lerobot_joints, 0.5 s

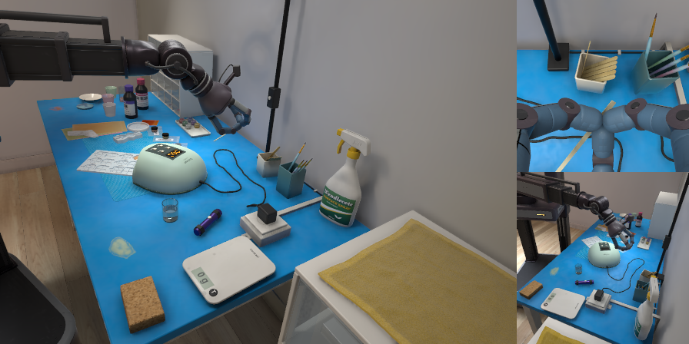R joints -57 79 80 4 -44 106, 467 656 839, 35 63 -69, 68 -68 -27, 1, tips 0 -9 132, 7 5 132, -6 4 132. Torso joints 529. Camera 941 -5 1170, -45 74 -50, 81 57 11
{"j1.pos": -56.5, "j2.pos": 79.2, "j3.pos": 80.4, "j4.pos": 4.5, "j5.pos": -43.8, "j6.pos": 106.1, "grip.pos": 1, "thumb_x.pos": 0.0, "thumb_y.pos": -9.2, "thumb_z.pos": 132.1, "index_x.pos": 7.1, "index_y.pos": 4.7, "index_z.pos": 132.2, "middle_x.pos": -6.5, "middle_y.pos": 3.9, "middle_z.pos": 132.1, "t1.pos": 529.1}

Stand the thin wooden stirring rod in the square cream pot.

{"j1.pos": -58.5, "j2.pos": 101.5, "j3.pos": 102.6, "j4.pos": 4.3, "j5.pos": -28.5, "j6.pos": 90.9, "grip.pos": 0, "thumb_x.pos": 0.0, "thumb_y.pos": -6.6, "thumb_z.pos": 131.1, "index_x.pos": 3.9, "index_y.pos": 2.4, "index_z.pos": 130.0, "middle_x.pos": -4.1, "middle_y.pos": 2.9, "middle_z.pos": 130.2, "t1.pos": 529.1}
